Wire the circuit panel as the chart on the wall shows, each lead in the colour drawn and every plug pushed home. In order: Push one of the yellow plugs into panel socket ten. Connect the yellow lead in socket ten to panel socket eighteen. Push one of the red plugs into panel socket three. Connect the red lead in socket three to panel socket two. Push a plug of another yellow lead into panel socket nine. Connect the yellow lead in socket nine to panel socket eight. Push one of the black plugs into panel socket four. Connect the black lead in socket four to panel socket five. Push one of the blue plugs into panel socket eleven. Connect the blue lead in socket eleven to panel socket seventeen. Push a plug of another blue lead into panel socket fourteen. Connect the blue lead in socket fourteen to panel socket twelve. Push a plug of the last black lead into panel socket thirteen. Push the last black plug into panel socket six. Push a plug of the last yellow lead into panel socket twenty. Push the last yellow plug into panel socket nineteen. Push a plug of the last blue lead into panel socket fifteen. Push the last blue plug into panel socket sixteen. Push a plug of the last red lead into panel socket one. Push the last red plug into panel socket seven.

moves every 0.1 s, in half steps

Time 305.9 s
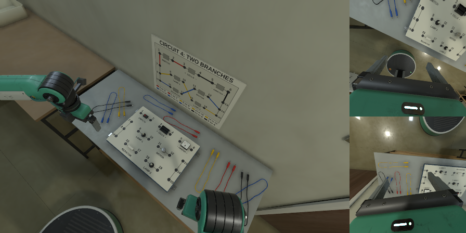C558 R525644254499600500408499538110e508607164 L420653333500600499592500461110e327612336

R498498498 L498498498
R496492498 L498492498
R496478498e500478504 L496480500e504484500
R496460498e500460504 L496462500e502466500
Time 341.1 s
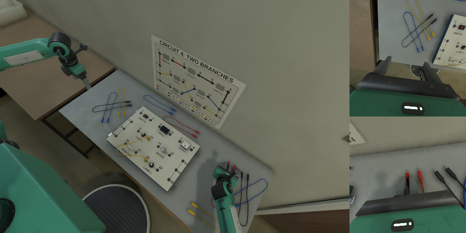C558 R586722315544558569584500446010e556662189 L394663399500600500579500438090e306624373

R476442511500500500500
R455414524496500508500 L500498496
R437408534489502518500
R421416545481502529500
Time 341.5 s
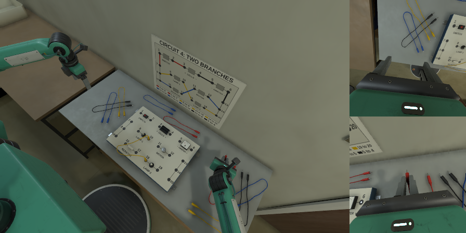C558 R576706321539565565583505445010e558657191 L394663398500600500579500438090e306624373

R412432551475502535500
R408446553471504537500
R404456553469504539500
R398466555467506539500
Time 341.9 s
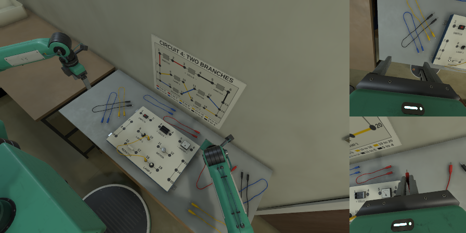C558 R556695332520585549579516441010e562654210 L394663399500600500579500438090e306624373

R394472558467506537500
R394480560467506533500e489492636
R394484560467508533500
R394490560467508531500
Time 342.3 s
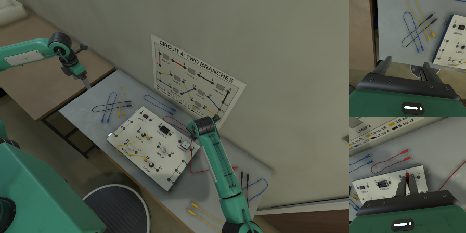C558 R534691345498597526572519433010e560653238 L394663399500600500579500438090e305624373

R394494558467508531500
R396498555465508531500
R398500553463508531500
R400508553459510531500
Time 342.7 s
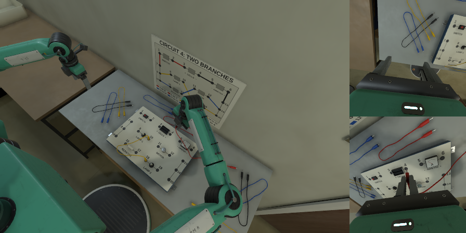C558 R512691357476597500564515424010e549654265 L394663399500600500579500438090e305624373

R406514551457510531500
R412524547455508530500
R421534539457508527500e403506601
R441546528469506519500
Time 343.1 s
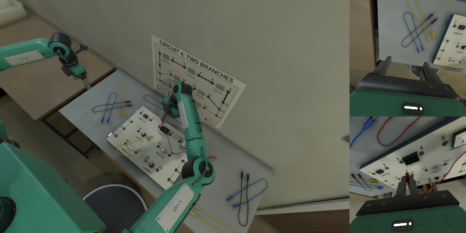C558 R494698367456585471557502418010e530656288 L394664399500600500579500438090e305624373

R468548515482504511500
R488532504
R498512498
hold
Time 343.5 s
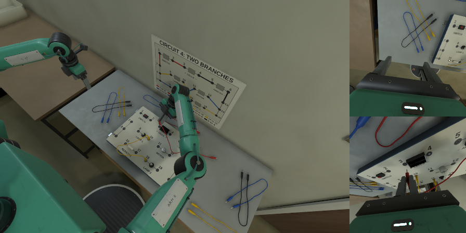C558 R491704369453582468556500417010e523658293 L394663399500600500579500438090e306624373

hold
hold
hold
hold
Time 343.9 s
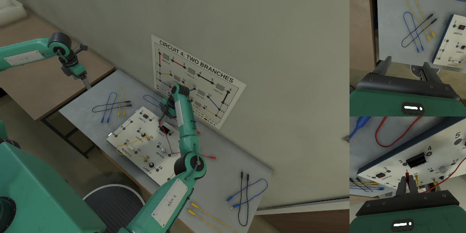C558 R491704369453582468556500417010e523658293 L394664399500600500579500438090e305624373

hold
hold
hold
hold
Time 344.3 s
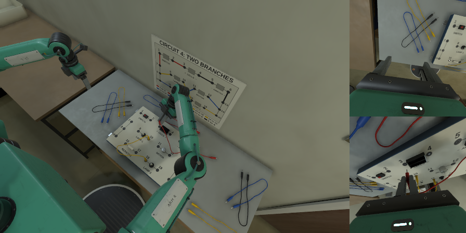C558 R491703369453582468556500417010e523658293 L394664399500600500579500438090e305624373

R504508502498500504500
R504518506496500506500
R502522504
R500518500
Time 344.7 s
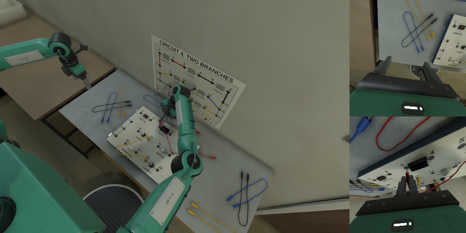C558 R492707370451580466556500417010e520659295 L394664399500600500579500438090e305624373

R498512496
R494508494
R492506492
R492504492
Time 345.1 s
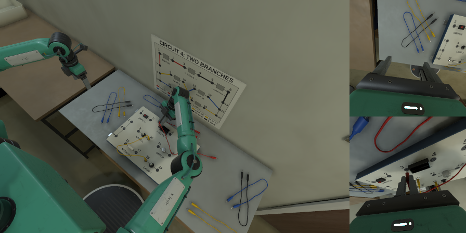C558 R490709369451580467556500417010e520660294 L394663399500600500579500438090e305624373

R498502494
R502504498
hold
hold
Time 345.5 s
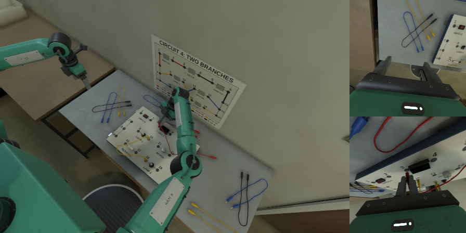C558 R490710369450580466556500417010e520661294 L394663399500600500579500438090e305624373

hold
R502506496500500502500
R500514496
R500518496
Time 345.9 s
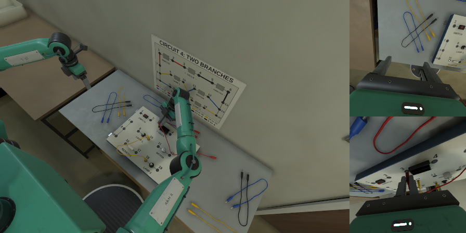C558 R490711369449579466556501417010e519662294 L394663399500600500579500438090e306624373

R500518496
R498520496
R498520494502500496500
R498514494
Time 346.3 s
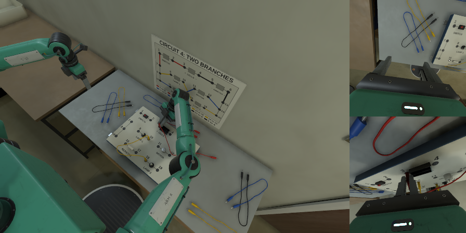C558 R490713370450580467556501417010e519662295 L394663399500600500579500438090e306624373

R498512494
R500504496498500500500
R502496496498500502500
hold
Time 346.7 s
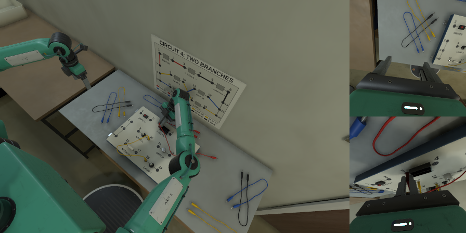C558 R490713370449579466556501417010e519662295 L394664399500600500579500438090e306624373

hold
R500494496
hold
R500494496500500500512
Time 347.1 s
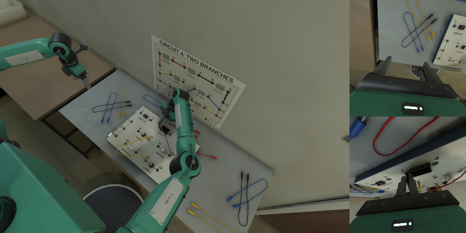C558 R490713370449579466556501417010e519662294 L394664399500600500579500438090e305624373

R502496496
hold
hold
hold
hold
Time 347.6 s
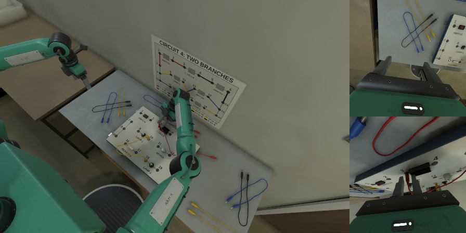C558 R491712369449579466556501417022e519662294 L394663399500600500579500438090e305624373

R514476506504500498500
R529456515510504494500
R533454515521512481500e543470479
R524468507529520469500
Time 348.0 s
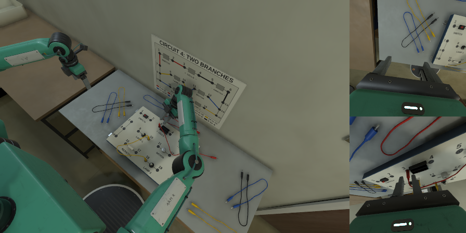C558 R495706372453585474553504415022e524658292 L394664399500600500579500438090e306624373

R516478497527526459500
R510484492518532453523
R516488485510538452500
R529488475506540454500
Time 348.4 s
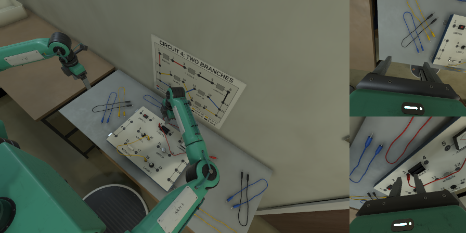C558 R498703371481598495533501406044e534655284 L394663399500600500579500438090e305624373

R549488464505540456500
R564486452503540456500
R580482443499538458500e533468471
R590482437497536460500e533468469
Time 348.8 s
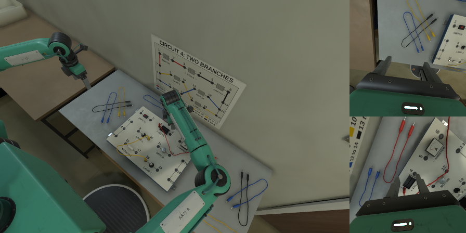C558 R511700362512599497505497400045e542649278 L394664399500600500579500438090e305624373

R598482435495532464500e533470465
R604484431493528466500
R608482428493524468500e535468455
R610484428493522470500e534454453
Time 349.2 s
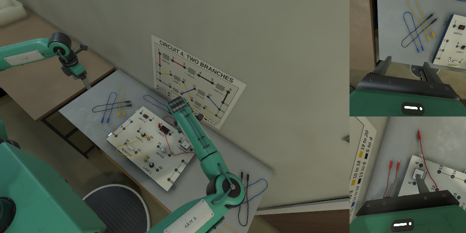C558 R533697348535593489482495402045e549643268 L394664399500600500579500438090e305624373

R610482430493520470500e529454459
R608486430493518468500e525452459
R610490430495516466500e523458459
R606496434497512466500e521476457 L500498498e504506504
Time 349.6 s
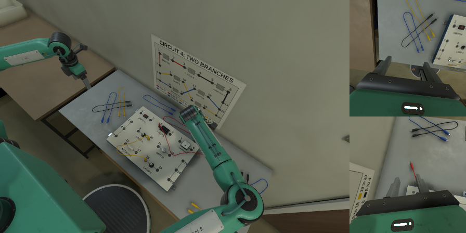C558 R556695334553582479468497405045e556632258 L394663399500600500579500438090e305624373

R586510445497508476500e517498463 Le506498504
R561518460500504486500
R531516477
R510504492500500498500
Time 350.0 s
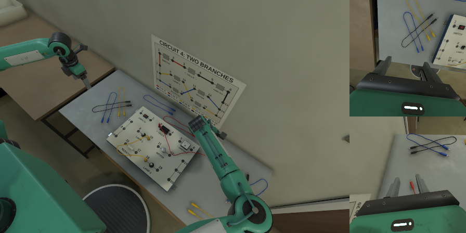C558 R570698326562575476464500407045e558632251 L394663399500600500579500438090e305624373

R500498498
hold
hold
hold
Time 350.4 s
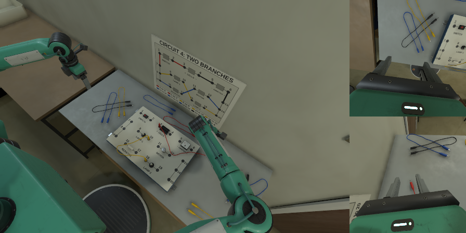C558 R570698326562574476464500407045e558632251 L394663399500600500579500438090e305624373

R496518498500496500480
R492542498500492500500
R488560496500484502500
R486568496502478502500
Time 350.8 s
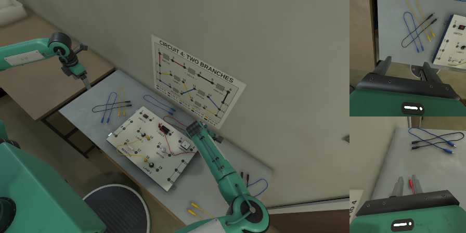C558 R568707326564575481472499404025e558636251 L394664399500600500579500438090e305624373

R488568496502478502500
R490564496502480502500
R494548498e498518500
R496534498500496500500
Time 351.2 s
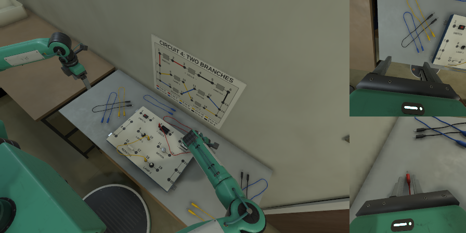C558 R566719326565575489483500401025e558642250 L394663399500600500579500438090e305624373

R498524498
R500518498
R500508498
hold
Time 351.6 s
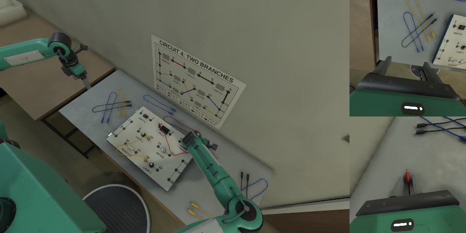C558 R566723326565575489483500401025e558643251 L394663399500600500579500438090e305624373

hold
R500498498500500500475
hold
hold
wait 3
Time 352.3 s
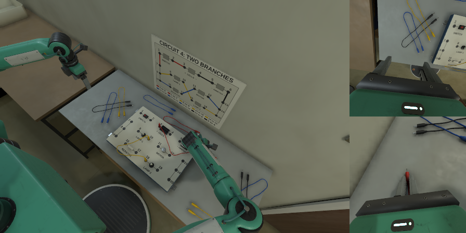C558 R566723326565575489483500401010e558643251 L394663399500600500579500438090e305624373

R484478507
R465458519
R443440534498500502500
R427432542496498508500
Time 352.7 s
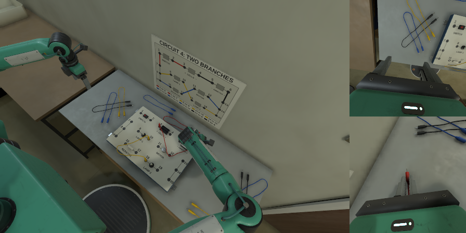C558 R559715330564576488483499401010e557641255 L394663399500600500579500438090e305624373

R418430549493496518500e478468555
R414436549491496526500
R412442551489494532500
R410452551487492536500
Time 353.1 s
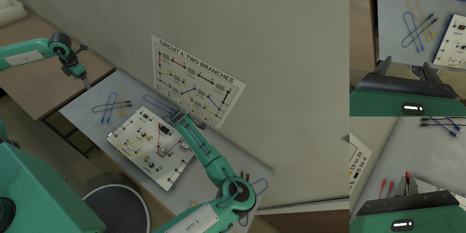C558 R541702341551585485488490401010e552636266 L394664399500600500579500438090e305624373

R408458553489490538500
R406466555489488540500
R406472553491488542500
R406478555491488544500e456506555
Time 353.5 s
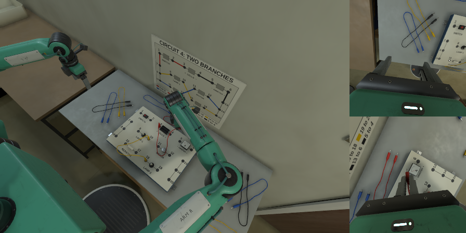C558 R521694353526595481500480402010e544636277 L394664399500600500579500438090e305624373

R404484555494488546500
R404488555496488546500
R404494553498486546500
R406498553500486548500
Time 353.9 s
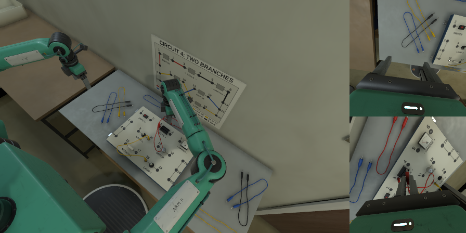C558 R501692365495597478517479404010e534640288 L394663399500600500579500438090e305624373

R412504549502486552500
R418510547504486554500e447538534
R423524543506486554500
R431536536508488550500
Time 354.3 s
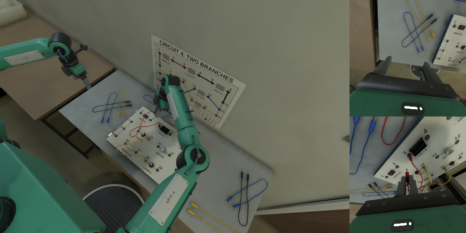C558 R483694375461589477533490406010e523648296 L394663399500600500579500438090e306624373

R451548524507492536500
R472548513505496520500
R490530504
R498510498
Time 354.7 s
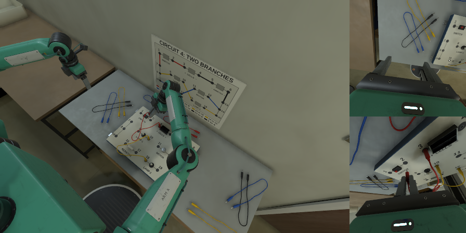C558 R476703380446581477538499407010e516656299 L394664399500600500579500438090e305624373

hold
hold
R500498498
hold
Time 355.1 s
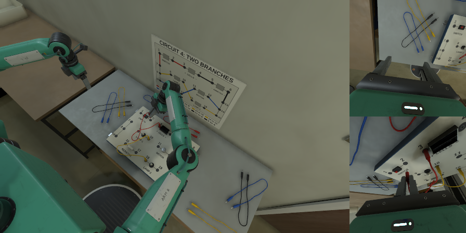C558 R476704380447582478538500407010e516656299 L394663399500600500579500438090e305624373

hold
hold
hold
hold
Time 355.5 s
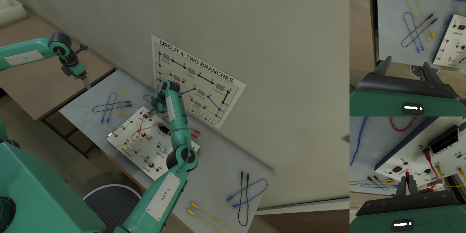C558 R476704380447582478538499407010e516656299 L394664399500600500579500438090e305624373

hold
hold
hold
R504508498500500506500
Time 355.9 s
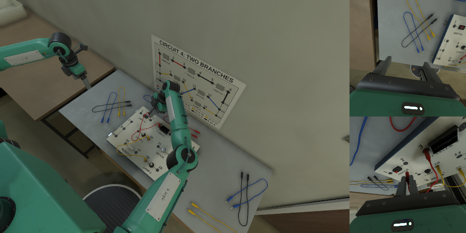C558 R476704380447582478538499407010e516656299 L394664399500600500579500438090e305624373

R506520500500500510500
R506524500
R500516498
R496510496
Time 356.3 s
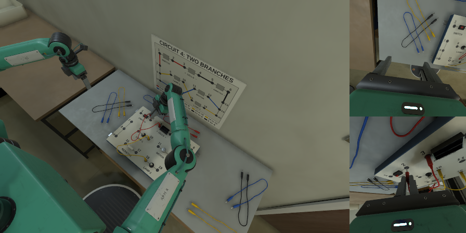C558 R477708380443579478538501407010e514659299 L394664399500600500579500438090e306624373

R494506494
R492504494
R492504494
R496504494
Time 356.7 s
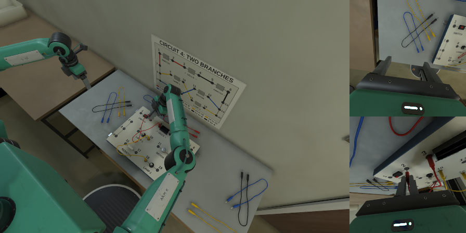C558 R475709380443579478538501407010e514660299 L394663399500600500579500438090e305624373

R500506496
hold
hold
hold
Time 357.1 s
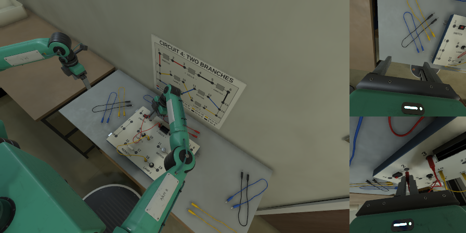C558 R475710380443579478538501407010e514660299 L394664399500600500579500438090e306624373

hold
hold
R500508496
R500514496
R500518496
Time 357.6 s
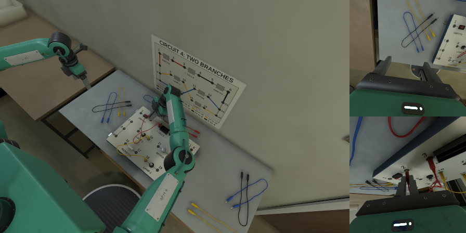C558 R475711380443579478538501407010e514661299 L394663399500600500579500438090e306624373

R498518496500500500500
R498524496
R498526496
R498524496502500496500
